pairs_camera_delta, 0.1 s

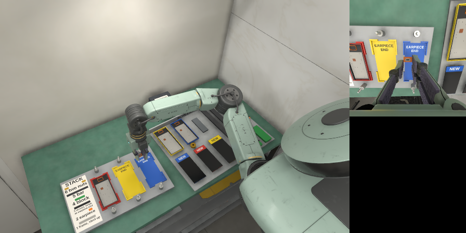R -146 167 1096, -3 68 73, 86 -36 37, 20. Base. Camera 1021, 4 -68 -73

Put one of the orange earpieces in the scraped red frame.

position x=-51 y=+19 z=-16 rotation rx=+0.1 ry=-0.3 rz=+0.3 grip=-2 | base forward=+0 left=+0 turn_left=+0.0
